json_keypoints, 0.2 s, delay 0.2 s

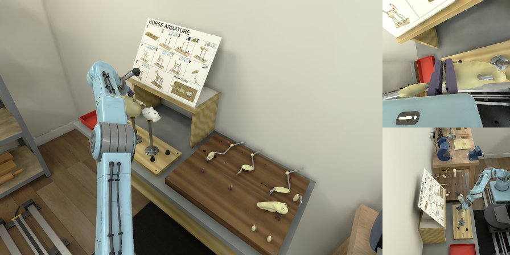R 582 556 229, 71 16 -68, -3 -96 -27, 7. Base. Camera 65 -161 714, 64 47 -61, 62 -78 6
{"arm": {"points": [496.8, 536.6, 310.6, 582.9, 569.4, 232.4, 582.0, 543.4, 225.2]}, "base": [0.0, 0.0, 0.000]}

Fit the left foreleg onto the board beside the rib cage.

{"arm": {"points": [495.9, 536.5, 312.1, 581.7, 573.3, 234.6, 580.5, 538.6, 225.1]}, "base": [0.0, 0.1, 0.000]}
